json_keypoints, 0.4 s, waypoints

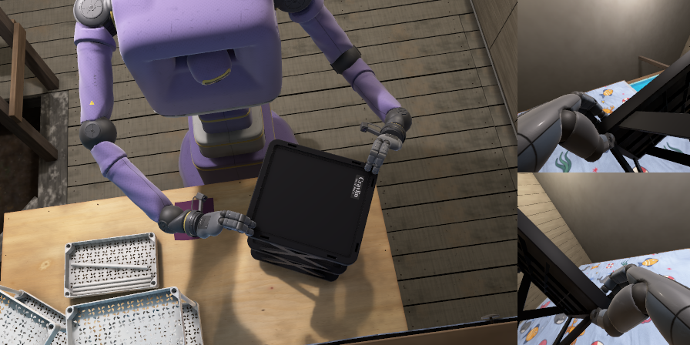R 640 61 424, 38 87 -30, 11 28 96, 15, tips 18 26 105, 26 57 106, 7 57 106. L 532 380 417, 84 -52 -14, -13 6 -99, 16, tips 18 -31 104, 26 -63 106, 7 -63 106. Camera 977 131 1628, -37 -2 -93, 12 99 -7
{"right": {"points": [593.9, -44.2, 460.0, 638.1, 55.8, 407.5, 642.0, 65.6, 441.3], "thumb": [18.4, 25.8, 105.0], "index": [26.3, 56.7, 106.0], "middle": [7.2, 56.8, 106.0]}, "left": {"points": [431.2, 442.6, 433.8, 529.7, 380.7, 399.2, 534.4, 378.7, 434.8], "thumb": [18.1, -31.4, 103.8], "index": [26.3, -63.0, 106.0], "middle": [7.2, -62.9, 106.0]}}

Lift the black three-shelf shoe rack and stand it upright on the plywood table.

{"right": {"points": [612.9, -116.8, 453.5, 649.6, -11.4, 408.2, 651.5, -5.7, 427.6], "thumb": [20.4, 60.8, 86.0], "index": [26.3, 32.2, 92.8], "middle": [7.2, 43.3, 100.8]}, "left": {"points": [408.9, 354.9, 428.8, 513.3, 301.3, 401.6, 516.0, 300.2, 422.6], "thumb": [20.5, -61.4, 86.8], "index": [26.3, -38.7, 95.8], "middle": [7.2, -50.5, 101.8]}}
